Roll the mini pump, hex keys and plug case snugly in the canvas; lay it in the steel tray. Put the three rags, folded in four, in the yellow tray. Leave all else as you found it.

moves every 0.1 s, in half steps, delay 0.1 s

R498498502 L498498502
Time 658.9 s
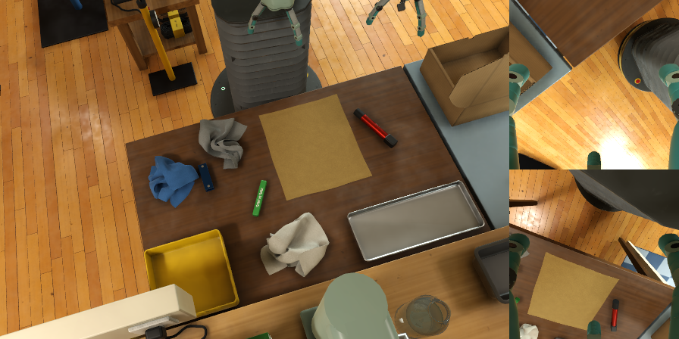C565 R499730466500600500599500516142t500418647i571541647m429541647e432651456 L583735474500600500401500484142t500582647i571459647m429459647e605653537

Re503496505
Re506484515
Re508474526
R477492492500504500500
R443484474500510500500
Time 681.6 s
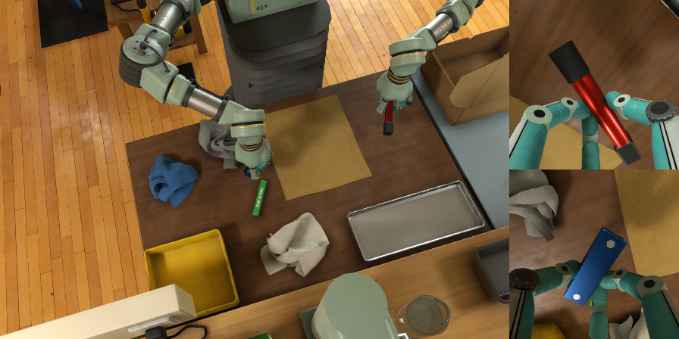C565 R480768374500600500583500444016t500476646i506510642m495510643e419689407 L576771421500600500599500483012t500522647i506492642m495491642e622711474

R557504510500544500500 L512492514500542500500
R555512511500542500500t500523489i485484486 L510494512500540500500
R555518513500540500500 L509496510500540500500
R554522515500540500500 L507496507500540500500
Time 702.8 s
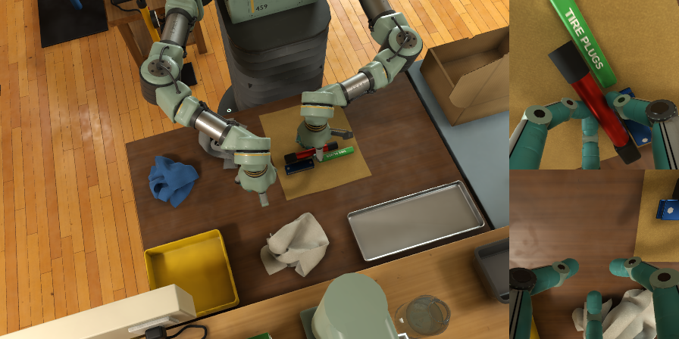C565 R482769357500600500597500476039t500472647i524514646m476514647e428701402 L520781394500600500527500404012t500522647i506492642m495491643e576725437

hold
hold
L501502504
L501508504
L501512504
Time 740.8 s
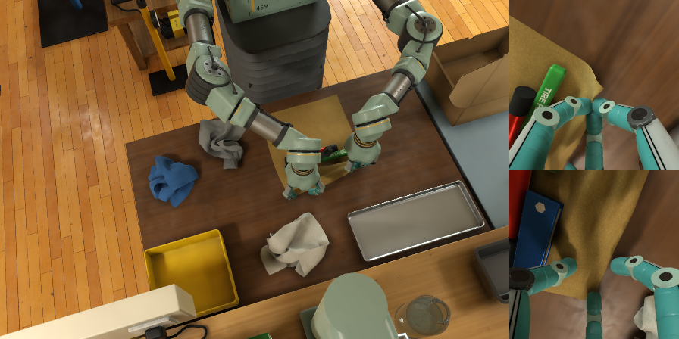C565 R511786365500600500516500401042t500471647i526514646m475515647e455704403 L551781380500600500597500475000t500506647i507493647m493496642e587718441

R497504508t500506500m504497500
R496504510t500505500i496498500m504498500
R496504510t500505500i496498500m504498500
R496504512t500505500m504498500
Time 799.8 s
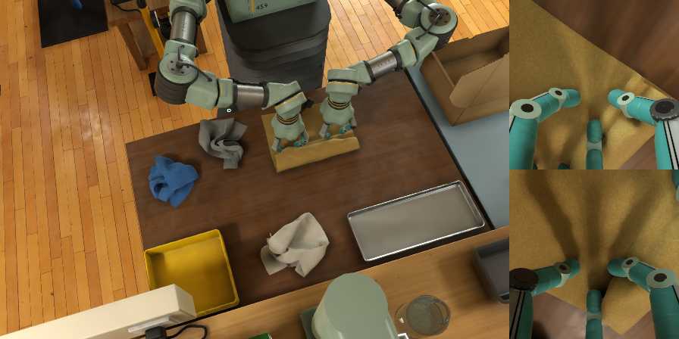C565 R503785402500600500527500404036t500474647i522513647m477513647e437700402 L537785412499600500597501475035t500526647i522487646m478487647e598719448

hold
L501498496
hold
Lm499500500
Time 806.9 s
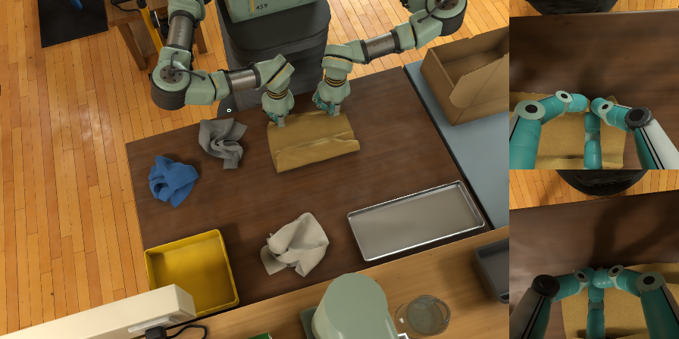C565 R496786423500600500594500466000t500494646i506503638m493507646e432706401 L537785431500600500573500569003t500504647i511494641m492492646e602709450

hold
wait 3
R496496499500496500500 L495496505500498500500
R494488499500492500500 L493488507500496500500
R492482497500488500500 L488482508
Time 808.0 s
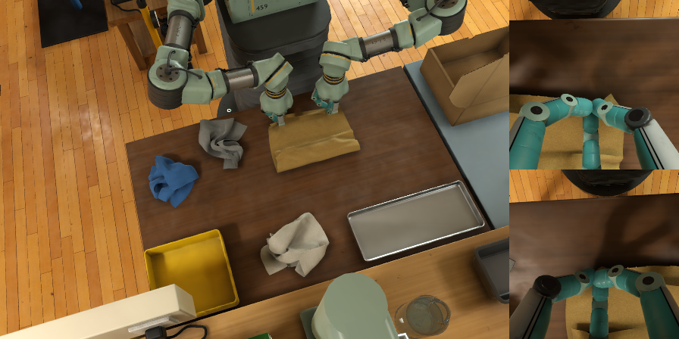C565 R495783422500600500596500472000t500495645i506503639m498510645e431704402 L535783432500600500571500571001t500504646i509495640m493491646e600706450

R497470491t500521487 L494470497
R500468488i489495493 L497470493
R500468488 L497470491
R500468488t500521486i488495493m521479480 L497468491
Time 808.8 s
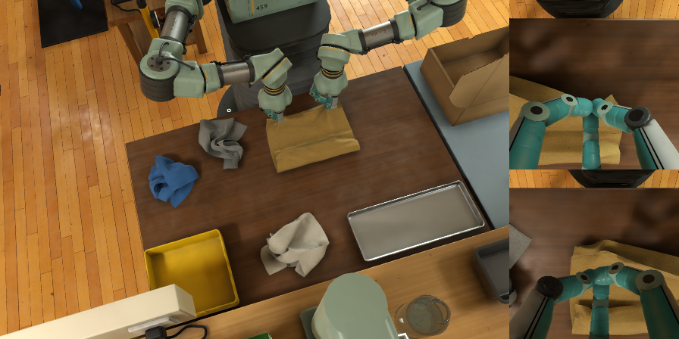C565 R494774419500600500597500476000t500497645i509501639m502508644e428697403 L533774430500600500569500572001t500504646i509495640m493491646e599698450

Rt500499501i504506507
R500494500i500502503 L500492500
Rt500502499i497499501m498495501
Ri495498500
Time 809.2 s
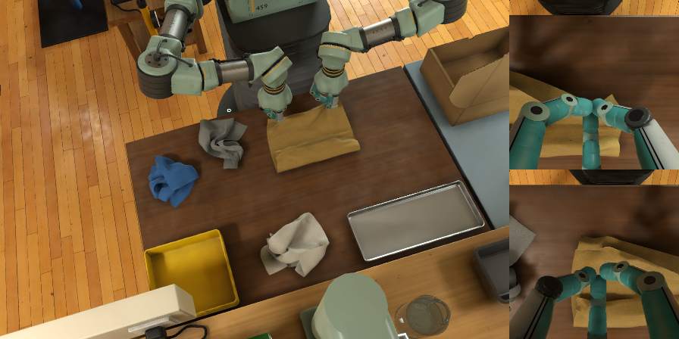C565 R494772418500600500597500476003t500494648i514508647m499506646e428696403 L533772429500600500569500572001t500504646i509495640m494491646e598696450

Ri495497500
Ri494497499
Ri493497499
R500498502500496500500t500495499i499500499m493500500
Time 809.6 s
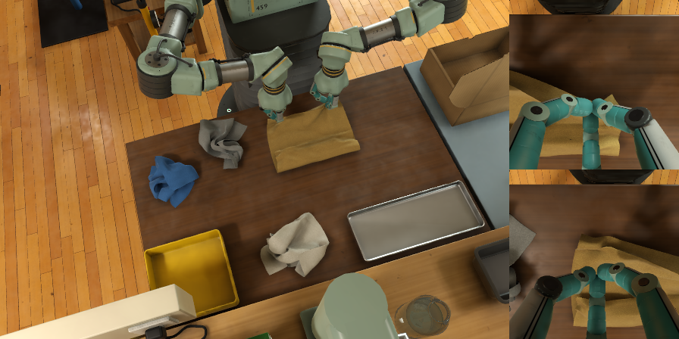C565 R494772417500600500597500476001t500493648i511506648m498506647e428696403 L533771429500600500569500572001t500504646i509495640m494491646e598696450

R499500504500482500500t500487499i507504498m485505499
R499502506500466500500t500487499i511507498m483507499
R497502506500456500500t500488500
R497504506500450500500
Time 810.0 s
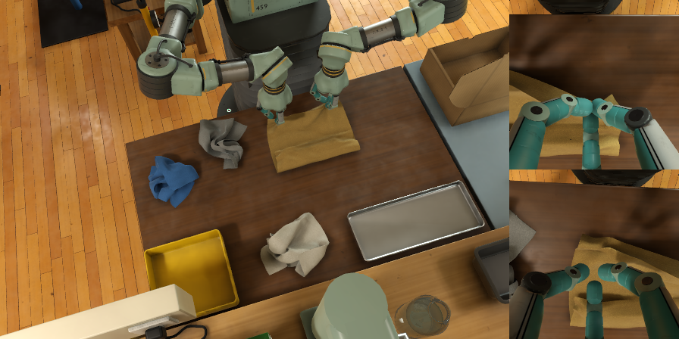C565 R494772418500600500599500483017t500483647i514508646m487508646e428696403 L533771429500600500569500572001t500504646i509495640m494491646e598696450

R497502506500448500500
R497504506500448500500
R497504506500448500500
R497504506498448500500
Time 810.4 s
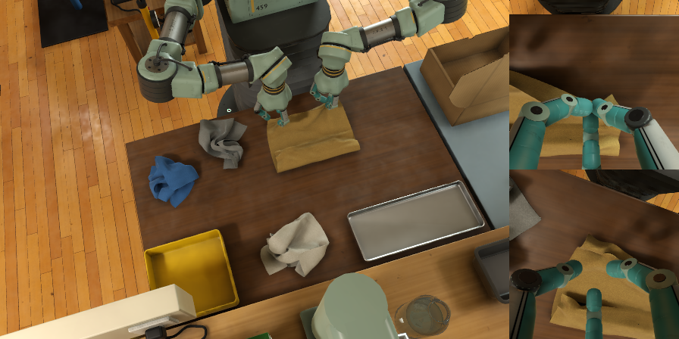C565 R494773418500600500600500510031t500476647i520512646m479512647e427699403 L533771429500600500569500572001t500504646i509495640m494491646e598696450

R499502506498448500500
R499502508500448500500
R499504508500448500500
R497504508500448500500
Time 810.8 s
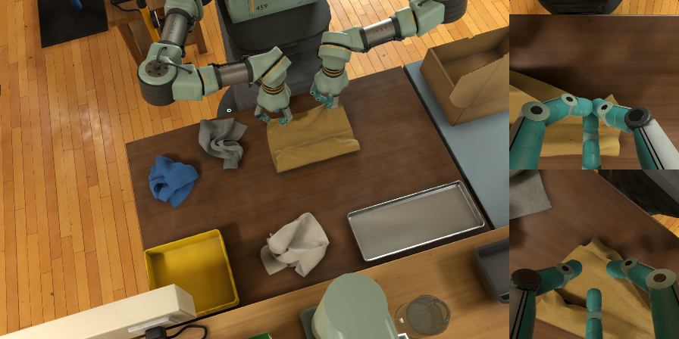C565 R494774419500600500593500537032t500476647i521512646m479512647e427702402 L533771429500600500569500572001t500504646i509495640m494491646e598696450

R497504506500448500500e496532497
R497502506500448500500
R499502506500448500500
R499504506500448500500
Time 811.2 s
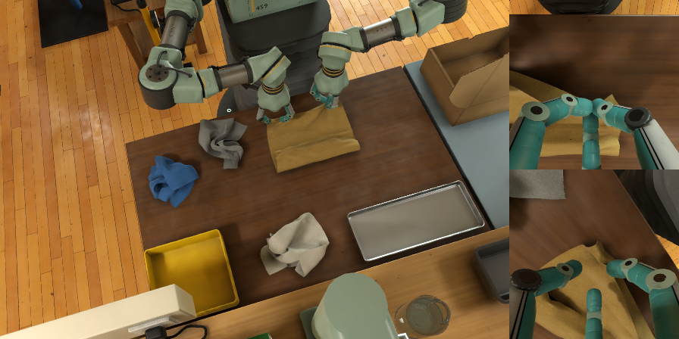C565 R493774419500600500579500561032t500476647i521512646m479512647e426706402 L533771429500600500569500572001t500504646i509495640m494491646e598696450

R499504506500448500500
R497504506500448500500
R497502506500448500500
R497502506498448500500
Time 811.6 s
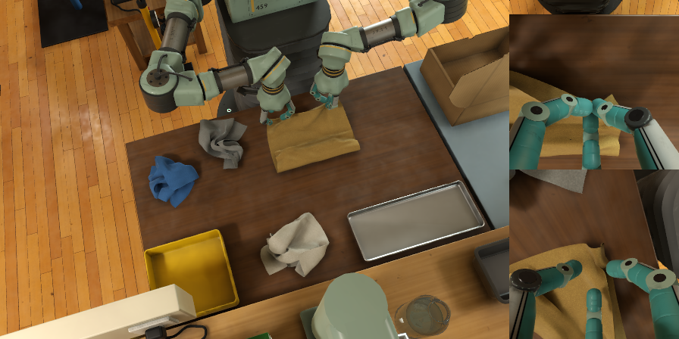C565 R493775420500600500559500581032t500476647i521512646m479512647e426709402 L533771429500600500569500572001t500504646i509495640m494491646e598696450

R499504506500448500500
R499504506500448500500
R499504506500448500500
R497504508500450500500
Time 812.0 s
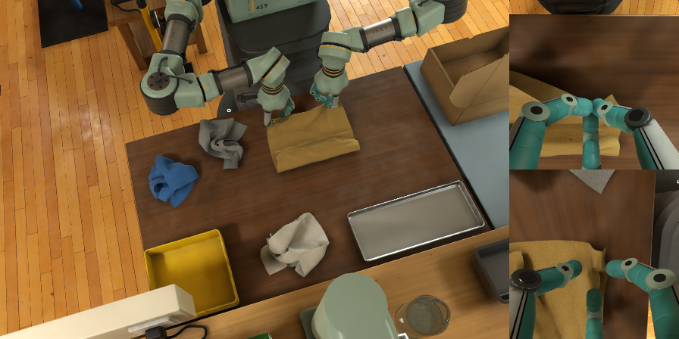C565 R493776421500600500535500594032t500476647i521512646m479512647e426712402 L533771429500600500569500572001t500504646i509495640m494491646e598696450

R497504508500448500500
R497502506500448498500e494528501
R499502506500448498500
R497504506500448500500
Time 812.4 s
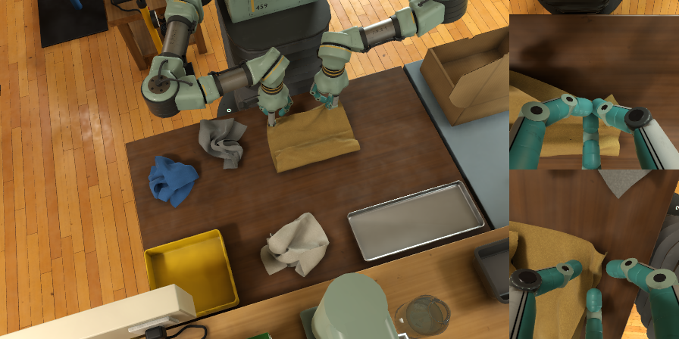C565 R492777421500600500508500600032t500476647i521512646m479512647e425715402 L533771429500600500569500572001t500504646i509495640m494491646e598696450

R497502506498448500500
R499502506498454500500
R499502504498468500500
R499500504500482500500
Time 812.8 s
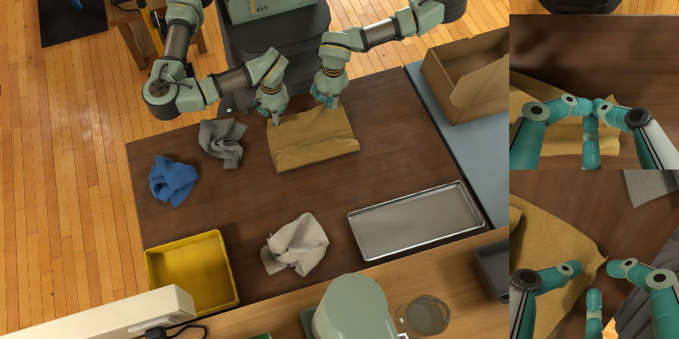C565 R492778422500600500480500598032t500476647i521512646m479512647e425718402 L533771429500600500569500572001t500504646i509495640m494491646e598696450

hold
hold
hold
hold
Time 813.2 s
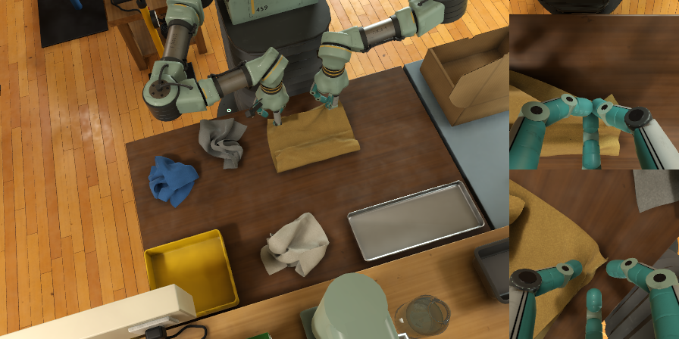C565 R492778422500600500473500596032t500476647i521512646m479512647e425719402 L533771429500600500569500572001t500504646i509495640m494491646e598696450

R501504504t500496499i503502500m497502500
R503512505
R507520507
R507522507t500499500
R507522507
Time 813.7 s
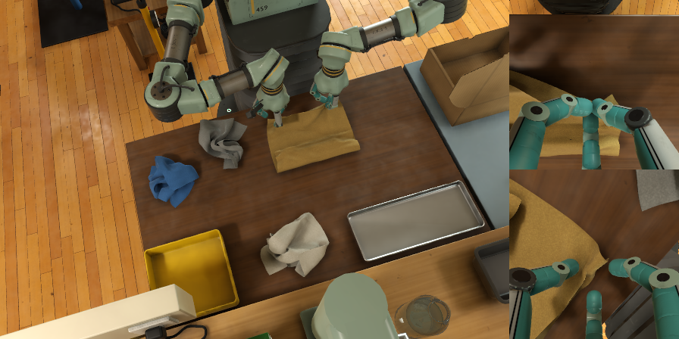C565 R493780423500600500473500596038t500473646i523514646m476514647e426721402 L533771429500600500569500572001t500504646i509495640m494491646e598696450

R507522509
R505518507
R503514505
R502510502
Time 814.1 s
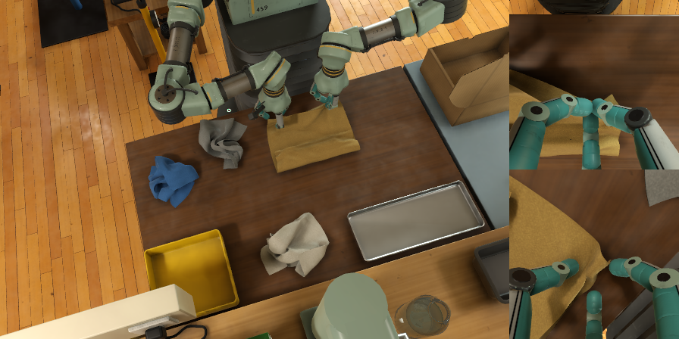C565 R494784423500600500473500596039t500473646i524514646m476514647e427724402 L533771429500600500569500572001t500504646i509495640m494491646e598696450

R500508502
R500506502
R500506502
hold
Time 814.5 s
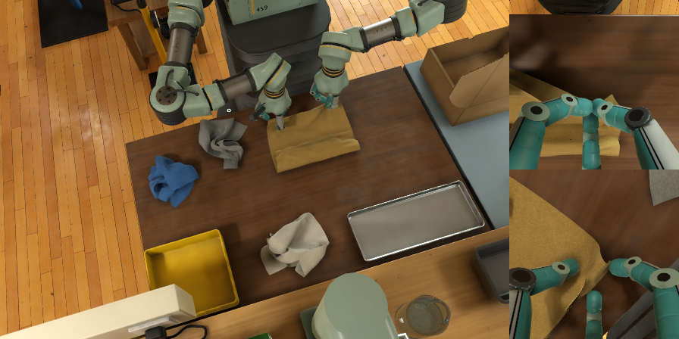C565 R494785423500600500473500596039t500473646i524514646m476514647e427725402 L533771429500600500569500572001t500504646i509495640m494491646e598696450

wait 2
R500502500t500503500i498498500m503498500
R500502498t500504500i497498500m504497500
R501502496t500504500
R499502496t500504500i497498500m504497500
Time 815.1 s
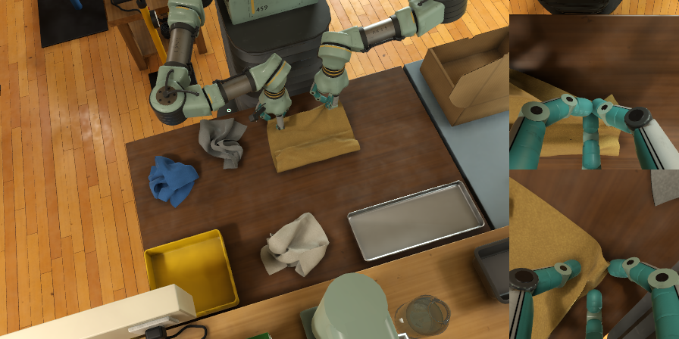C565 R494786423500600500473500596033t500476646i522512646m479513646e427725402 L533771429500600500569500572001t500504646i509495640m494491646e598696450

R499502494t500504500i497498500m504497500
R499500494t500504500m504498500
R499500494t500504501i497498501m504498500
R499500494t500503501m504498500
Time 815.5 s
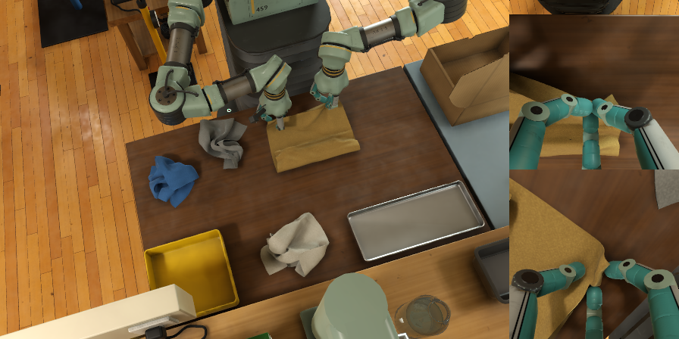C565 R494786422500600500473500596024t500481646i518511646m483510646e427726403 L533771429500600500569500572001t500504646i509495640m494491646e598696450

R499502494t500504500i497498500m504497500
R501502494t500504500i496498500m504497500
R501502494t500504500i496498500m504497500
R501502494t500504500m504497500
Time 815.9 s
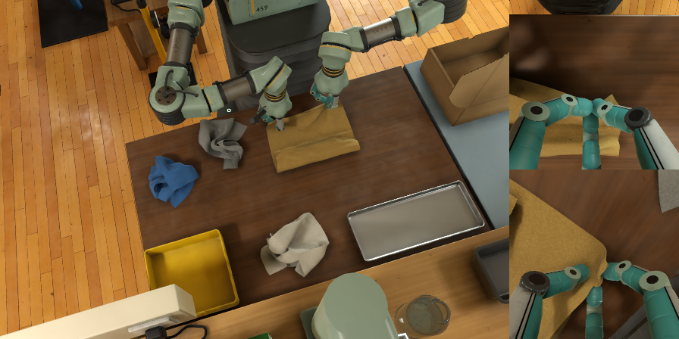C565 R494786421500600500473500596014t500486646i514509646m487508646e427726403 L533771429500600500569500572001t500504646i509495640m494491646e598696450

R501502494t500504500i497498500m504497500
R499502494t500504500i497498500m504497500
R499502494t500504500m504497500
Rt500504500i497498500m504497500
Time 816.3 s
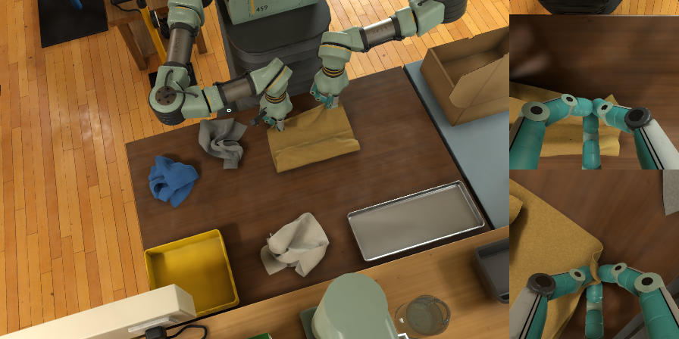C565 R495786420500600500473500596005t500491646i511507646m491505647e427726403 L533771429500600500569500572001t500504646i509495640m494491646e598696450

R499502496t500504501m504497500
Rt500505500i496497500m505496499
Rt500501500i495497500m501498499
Rt500500499i494496499
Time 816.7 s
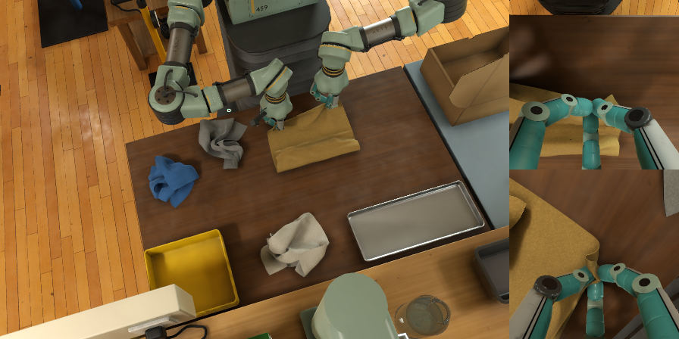C565 R495785419500600500473500596004t500493648i511507648m492506648e426726403 L533771429500600500569500572001t500504646i509495640m494491646e598696450

Rt500507496i493495495m508493495
Rt500516492i484489489m519488488
Rt500524486i475485480m528483479
Rt500525484i472483477m530482475
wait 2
R498490502i473483478
R496476501
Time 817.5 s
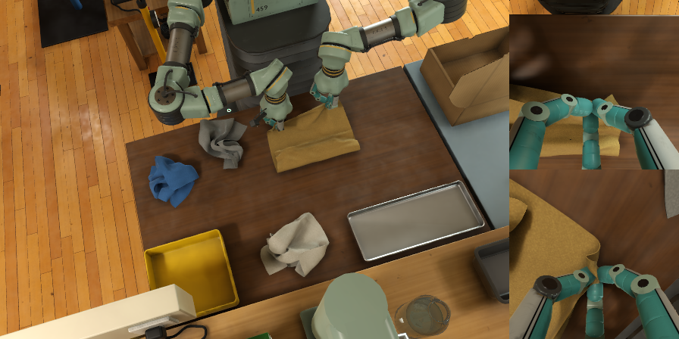C565 R495785419500600500473500596002t500494647i509507647m492506647e426726403 L533771429500600500569500572001t500504646i509495640m494491646e598696450

R494462499m530482476
R494454499 L500496502
R497452493 L500492500
R500454488 L503488496
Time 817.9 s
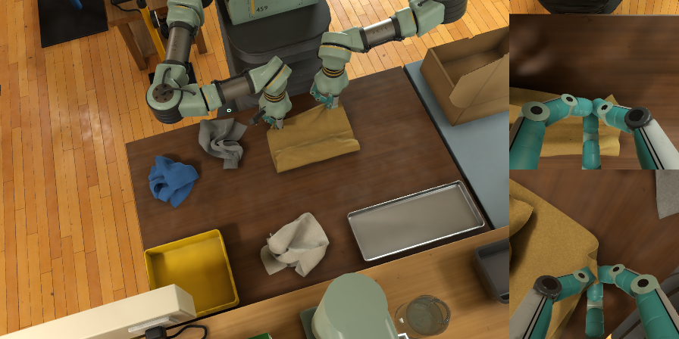C565 R494782418500600500473500596002t500494647i509506647m492506647e426722402 L533771429500600500569500572001t500504646i509495640m494491646e598696450

R501456482 L503484494
R501456480 L503484492
R501456480 L503482492
R501458482 L503484492
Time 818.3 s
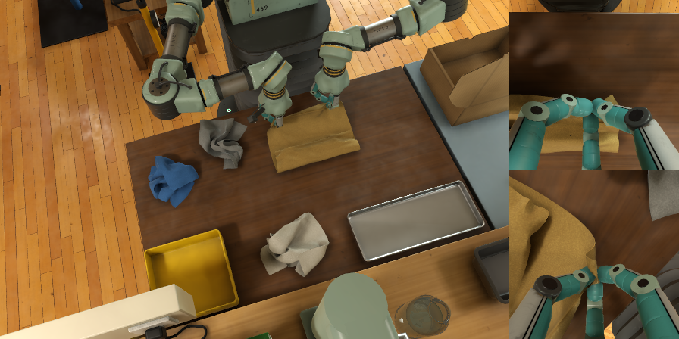C565 R494775416500600500473500596002t500494647i509506647m492506647e425716402 L534770428500600500569500572001t500504646i509495640m494491646e598695450

R502470486 L503486494
R501482492
hold
hold
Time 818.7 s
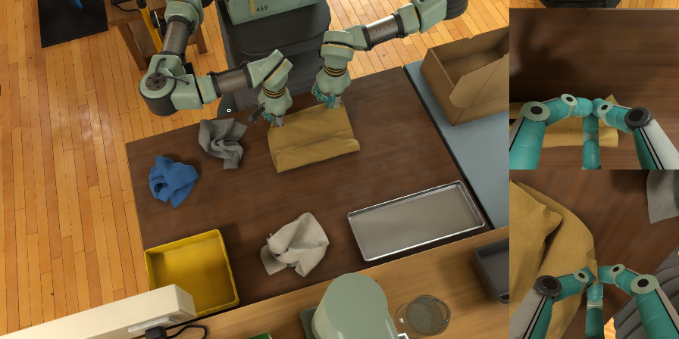C565 R494770413500600500473500596002t500494647i509506647m492506647e425712402 L534768427500600500569500572001t500504646i509495640m494491646e599694451

R500496502
hold
R500496500 L500496502
R501490492 L503488492
R505480481 L507478481
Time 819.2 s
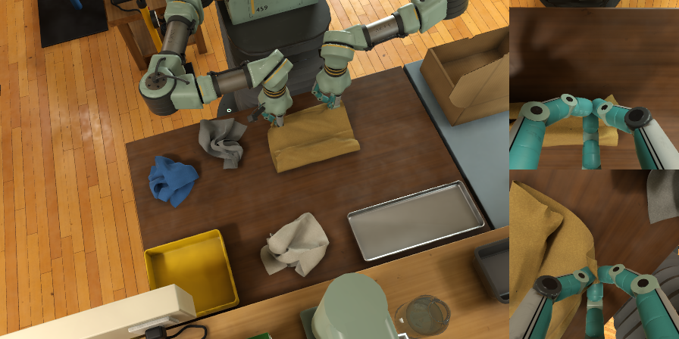C565 R494770413500600500473500596002t500494647i509506647m492506647e425712402 L534768427500600500569500572001t500504646i509495640m494491646e599694451

R507474473 L511470471
R507470469 L512468467
R507472469 L512468465
R510474467 L512472464
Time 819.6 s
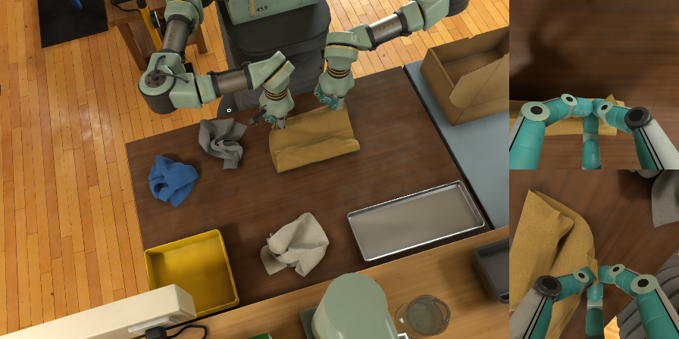C565 R495766409500600500473500596002t500494647i509506647m492506647e426710402 L536764422500600500569500572001t500504646i509495640m494491646e599692451

R510476467 L513474462
R510478465 L513476462
R510480465 L513478462
R510484463 L513482460
